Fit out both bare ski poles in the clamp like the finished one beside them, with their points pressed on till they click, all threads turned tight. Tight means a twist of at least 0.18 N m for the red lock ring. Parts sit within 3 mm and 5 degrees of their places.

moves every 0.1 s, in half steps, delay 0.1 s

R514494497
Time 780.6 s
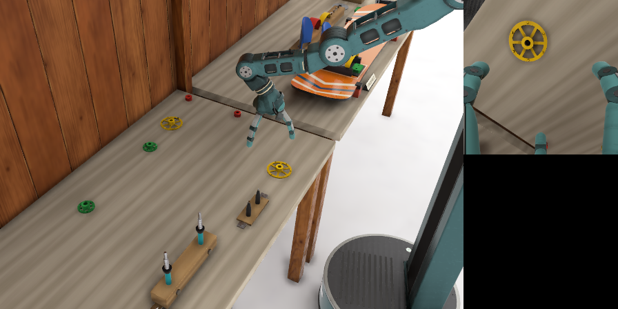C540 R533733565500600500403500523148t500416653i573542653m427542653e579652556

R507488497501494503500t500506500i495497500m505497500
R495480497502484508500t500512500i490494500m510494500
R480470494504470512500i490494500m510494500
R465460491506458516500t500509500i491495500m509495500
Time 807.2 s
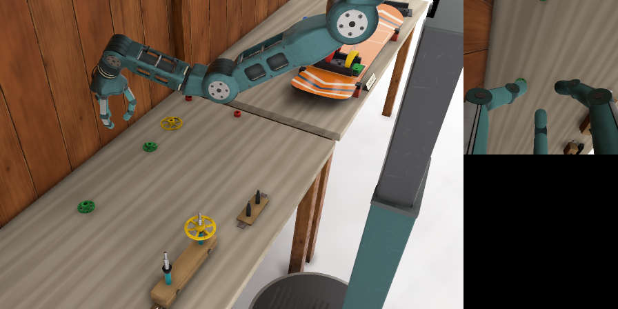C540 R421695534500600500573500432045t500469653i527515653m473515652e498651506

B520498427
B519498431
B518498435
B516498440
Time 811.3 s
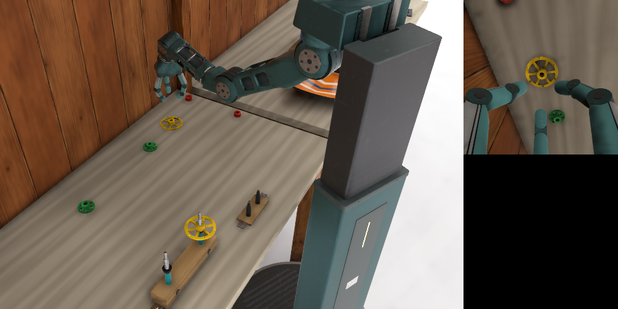C540 R449732618500600500532500405045t500470653i527515653m473515652e504686560

R500542500e500542500
R500542500e500542500
R500538500e500540500
R500532500e499540502
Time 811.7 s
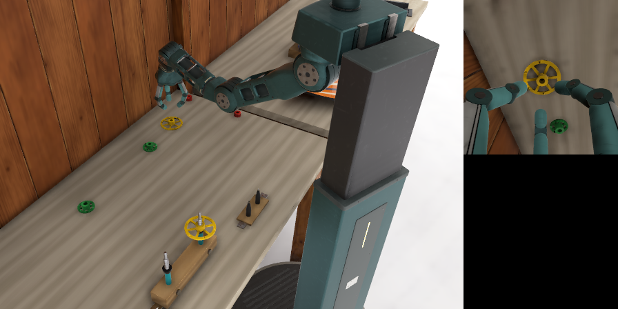C540 R449741618500600500532500405045t500470653i527515653m473515652e504695560

R500520500e499532502
R500510500
hold
hold
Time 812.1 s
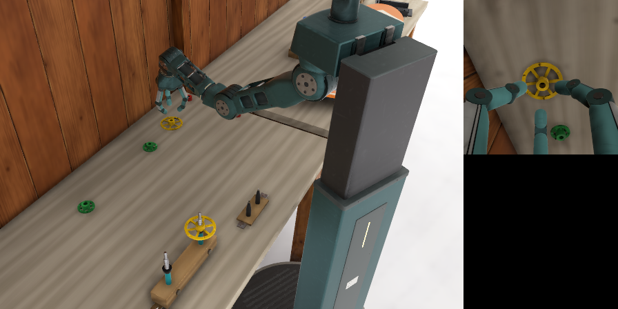C540 R449745618500600500532500405045t500470653i527515653m473515652e504701560

hold
hold
R499526494500492500500t500505500i495497499m503498500
R497548491500484500500m504498500
R498558489500484500500t500505500i495497499
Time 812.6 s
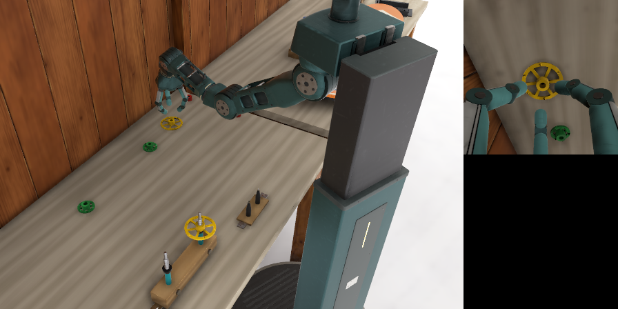C540 R449747618500600500534500406044t500470653i526515653m474515652e505702560

R497550493502488501500t500505500i496497500m504498500
R499538494500492500500t500505500i496498500m504498500
R498524499t500505500i496498500m504498500
Rt500505500i496498500m504498500
